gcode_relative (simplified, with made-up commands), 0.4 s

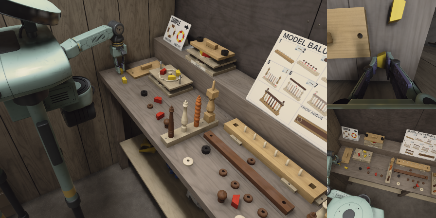R 586 466 28, 0 0 -100, -100 -3 0, 20. Base. Camera 113 -821 763, 41 68 -61, 86 -51 0

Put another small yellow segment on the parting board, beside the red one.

G91 G1 X5.1 Y-8.8 Z24.8 A0.0 B0.0 C-1.0 S0.1
